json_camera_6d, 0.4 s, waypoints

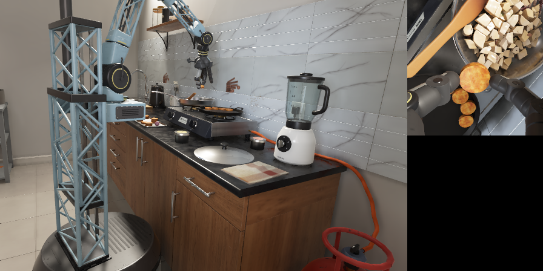R -16 -328 1620, -6 88 46, 39 -40 83, 39, tips 0 -33 175, 30 110 169, 0 29 177, -30 106 171. Base. Camera 1157, 7 -97 -23
{"arm": {"position": [-0.016, -0.328, 1.620], "rotation": [-0.918, -0.233, 0.320, 0.391, -0.403, 0.827], "gripper": 0.039, "thumb": [0.000, -0.033, 0.175], "index": [0.030, 0.110, 0.169], "middle": [0.000, 0.029, 0.177], "ring": [-0.030, 0.106, 0.171]}, "base": [0.000, 0.000, 0.000]}

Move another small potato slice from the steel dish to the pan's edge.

{"arm": {"position": [0.015, -0.259, 1.540], "rotation": [-0.902, -0.255, 0.347, 0.428, -0.436, 0.792], "gripper": 0.024, "thumb": [0.000, -0.029, 0.174], "index": [0.030, 0.111, 0.168], "middle": [0.000, 0.023, 0.176], "ring": [-0.030, 0.112, 0.168]}, "base": [0.000, 0.000, 0.000]}
